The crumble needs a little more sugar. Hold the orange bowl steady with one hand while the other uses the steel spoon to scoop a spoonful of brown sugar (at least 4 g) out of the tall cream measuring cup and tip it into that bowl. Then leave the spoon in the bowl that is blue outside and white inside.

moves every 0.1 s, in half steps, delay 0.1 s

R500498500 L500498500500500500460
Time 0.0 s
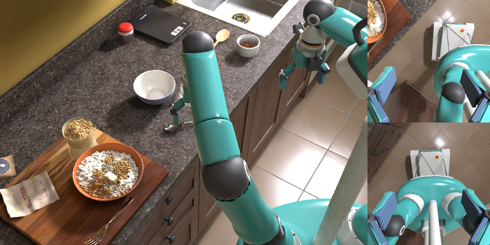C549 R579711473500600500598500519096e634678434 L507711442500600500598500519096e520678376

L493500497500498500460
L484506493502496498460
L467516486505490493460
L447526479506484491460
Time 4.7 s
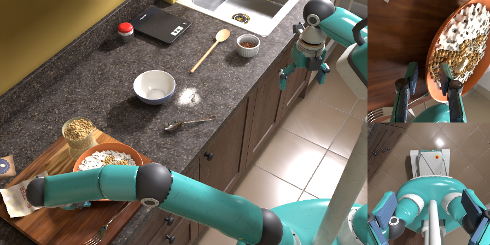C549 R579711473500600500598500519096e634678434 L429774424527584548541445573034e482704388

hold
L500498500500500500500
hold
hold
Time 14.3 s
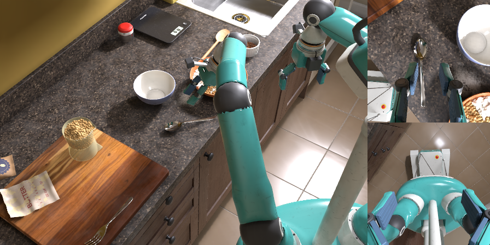C549 R579711473500600500598500519096e634678434 L504759508442580486474498596034e529698445

L504560487493490507500
L500564492
L501554496
L502538498
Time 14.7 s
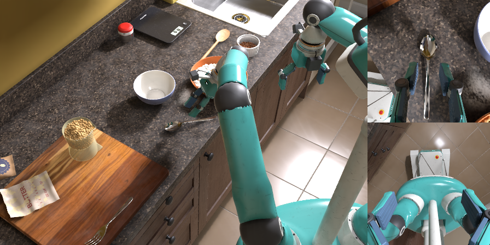C549 R578711473500600500598500519096e634678434 L504773506439576479468500595034e530704451

L502522500
hold
hold
L500496498
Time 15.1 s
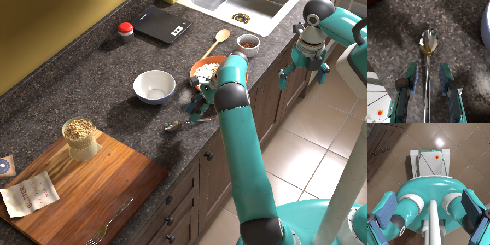C549 R578711473500600500598500519096e634678434 L504776506439577479468500595034e530705452

hold
L500504498
L500518498
L502530498
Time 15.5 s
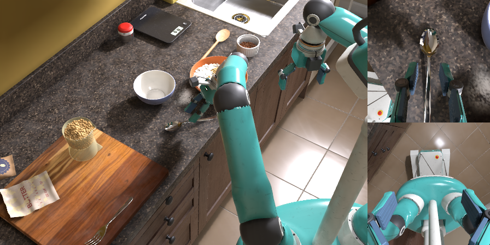C549 R579711473500600500598500519096e634678434 L504777506439577479468500595034e530705452

L502532498500502500500
L502526498
L500514498
hold
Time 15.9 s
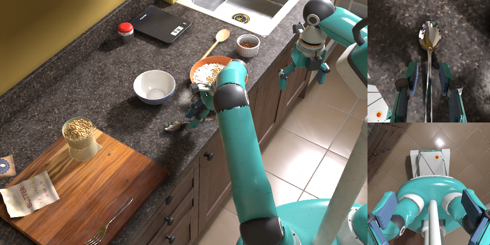C549 R578711473500600500598500519096e634678434 L505784505439577480469500595034e529707453

hold
L502498498500500500466
hold
hold
hold
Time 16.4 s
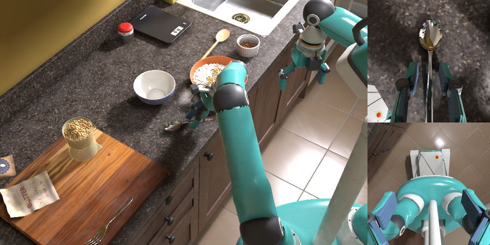C549 R578711473500600500598500519096e634678434 L505784505439577480469500595025e529707453

hold
hold
hold
hold
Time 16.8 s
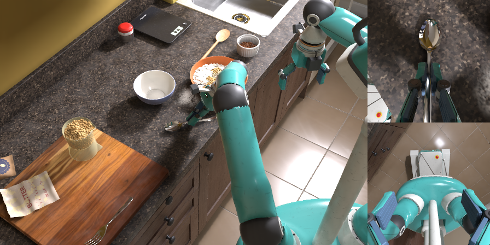C549 R578711473500600500598500519096e634678434 L505784505439577480469500595006e529707453

R499504504500502502460 L500486500
R495510515501506504460 L500472500
R491522530501510508460 L500450498
R488534543502514512460 L497432496
R484544556503518514460 L489418494500504498500
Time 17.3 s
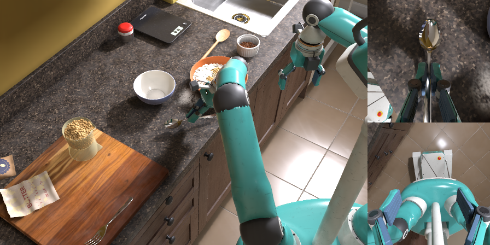C549 R577714477497600500599503515078e634678436 L504779505439577480469500595006e529705452

R482550566503520518470 L480412490499508494500
R478554569503522518500 L464412480498510490500
R478554569503522518500 L450414475498514488500
R478552569505522517500 L440418471499518486500
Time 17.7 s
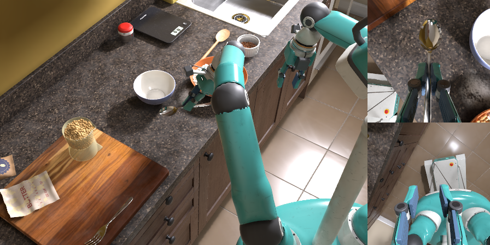C549 R573727492484599504599516498034e634682443 L499759502442580483475502597006e525695440

R479552571506522519500 L437420469499520486500
R481554571504522520500 L434422464499522484500
R481554571504522520500 L432426462497522484500
R479552571505522517500 L429432458497524482500
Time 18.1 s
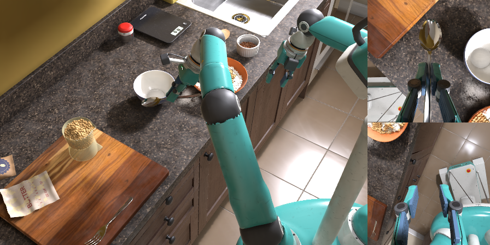C549 R569739508473596509594529483034e633686450 L485743495450586491491505599006e519688427

R479552571505522517500 L426440455496524480500
R479554571504524520500 L425448449498526480500
R480554569504522520500 L424458445498528480500
R480552567503520518500 L422468442498530478500
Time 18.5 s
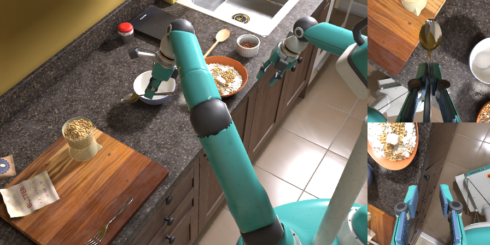C549 R564751523463591517586541469034e631692459 L469731485462593498510506599006e512686418

R478552565505520515500 L421480438498530478500
R476554555505516513500 L421496436496530478500
R475552541504512509500 L425508435496530478500
R477546529 L431518438496528480500
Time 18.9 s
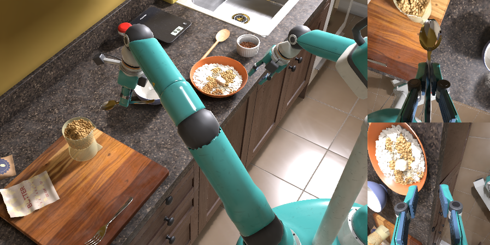C549 R560761534457587523577549460034e629698465 L454728474476597503530505595006e507688414

R477538519 L438522442499524482500
R483526509500500502500 L455518458497518486500
R491516504 L472510473499510492500
R496506501 L490502488
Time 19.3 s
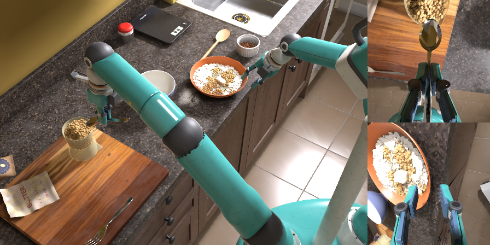C549 R555770539455586525575551458034e624704469 L441733462491599504547500588006e498693413

L497498494500502500500
hold
hold
hold
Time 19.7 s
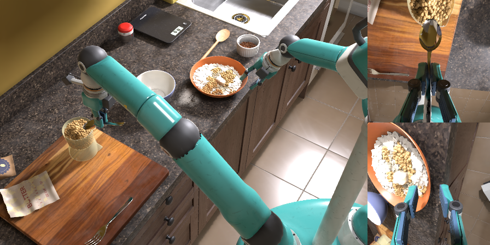C549 R555771539455586525575551458034e624705469 L440734461492600504549500587006e497695413

hold
R502494498
hold
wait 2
R498502500
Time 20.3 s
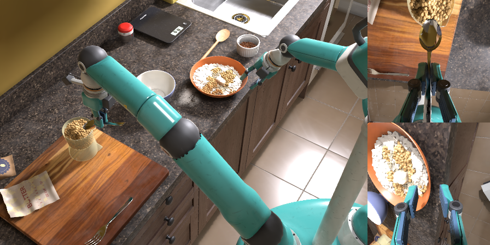C549 R555771539455586525575551458034e624705469 L440734461492600504549500587006e497695413

R494508503
R489518506
R487522507
R489518506
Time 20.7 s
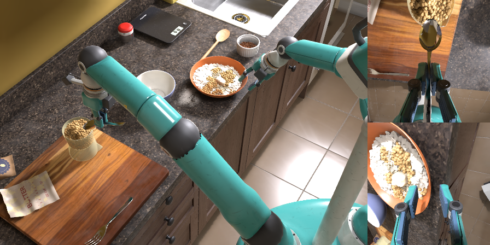C549 R553774540455586524575551458034e623706470 L440734461492600504549500587006e497695413

R493512503
R496506501
hold
hold
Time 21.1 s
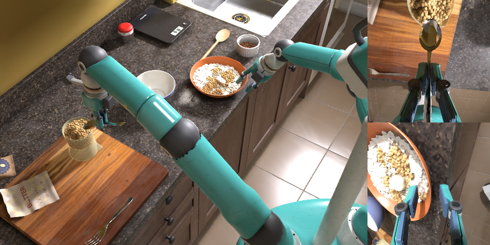C549 R552777541455586525575551458034e621709472 L440734461492600504549500587006e497695413

R502496498500500500466
hold
hold
R500498500
hold
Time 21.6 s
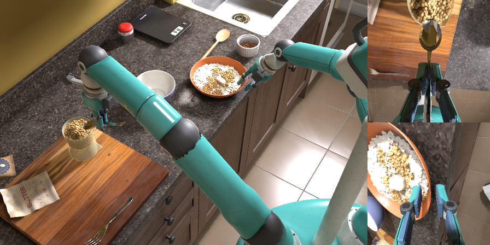C549 R552777541455586525575551458016e621709472 L440734461492600504549500587006e497695413

R500498498
hold
hold
hold
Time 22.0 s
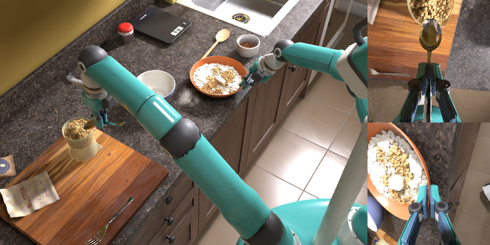C549 R552777541455586525575551459003e621709472 L440734461492600504549500587006e497695413

hold
hold
L500496500498502500500
L498498500496504501500
L494508503494504503500
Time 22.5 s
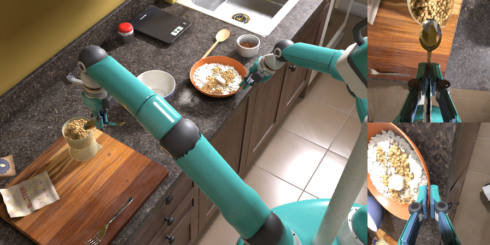C549 R552777541455586525575551459003e621709472 L440733461492600504549501587006e497695413

L489518506494504503500
L485526509
L479530510
L479526508
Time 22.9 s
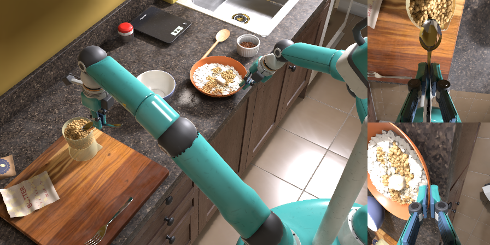C549 R552777541455586525575551459003e621709472 L438737462491600500551504586006e495697416

L481522508
L481518510
L482518512500500502500
L483518509503500504500
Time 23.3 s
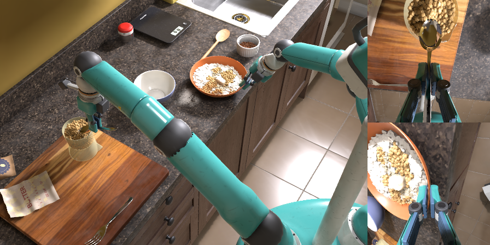C549 R552777541455586525575551459003e621709472 L433743465491600500551504586006e492702419

L483518507503500504500
L485518507503500506500
L485518507503500507500
L487516505506500511500
